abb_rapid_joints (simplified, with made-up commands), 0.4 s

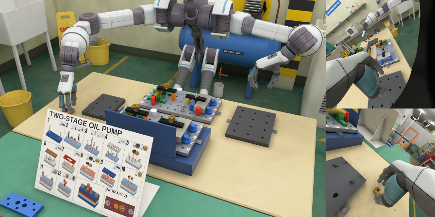R joints 125 50 -91 74 79 -53 17, 960 -375 41, 0 -1 -100, 99 17 0, 40, tips 21 28 153, 33 88 155, 9 88 154. L joints 124 69 -69 79 120 -95 -64, 716 501 197, -1 1 -100, -17 99 1, 40, tips 21 -28 153, 33 -88 155, 9 -88 155. Torso joints 289. Base. Camera 2013 506 877, -78 -29 -55, -35 94 -1
T_ROB_R: MoveAbsJ [125.3,50.4,-90.8,73.9,79.3,-52.9,17.3], v10, fine, tool0;
T_ROB_R: g_MoveTo 39.6;
T_ROB_R: Set_thumb [21.5,28.2,153.0];
T_ROB_R: Set_index [33.2,88.2,154.6];
T_ROB_R: Set_middle [9.3,88.2,154.0];
T_ROB_L: MoveAbsJ [123.8,69.1,-68.9,78.9,120.0,-94.6,-63.9], v10, fine, tool0;
T_ROB_L: g_MoveTo 40.1;
T_ROB_L: Set_thumb [21.3,-27.5,153.0];
T_ROB_L: Set_index [33.3,-87.9,154.6];
T_ROB_L: Set_middle [9.4,-88.1,154.8];
Set_torso [288.5];
Set_base [0.0,0.0,0.0];

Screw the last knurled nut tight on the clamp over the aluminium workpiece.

T_ROB_R: MoveAbsJ [123.6,50.3,-90.4,73.4,79.4,-51.4,16.5], v50, fine, tool0;
T_ROB_R: g_MoveTo 39.8;
T_ROB_R: Set_thumb [21.6,28.1,153.0];
T_ROB_R: Set_index [33.2,88.4,154.2];
T_ROB_L: g_MoveTo 40.2;
T_ROB_L: Set_thumb [21.5,-27.2,153.1];
T_ROB_L: Set_index [33.3,-87.8,154.6];
T_ROB_L: Set_middle [9.4,-88.1,154.9];
